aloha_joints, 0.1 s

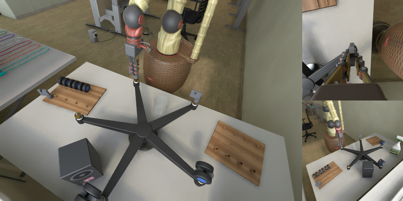R joints -11 -13 35 116 -1 42 83, 404 73 185, 0 -1 -100, -95 -32 0, 11. Torso joints 184. Base. Camera 790 539 679, -48 -41 -78, -70 71 6
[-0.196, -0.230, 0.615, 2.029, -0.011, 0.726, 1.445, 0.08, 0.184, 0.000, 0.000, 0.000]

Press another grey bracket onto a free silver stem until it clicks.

[-0.194, -0.231, 0.614, 2.029, -0.011, 0.726, 1.444, 0.00, 0.184, 0.000, 0.000, 0.000]
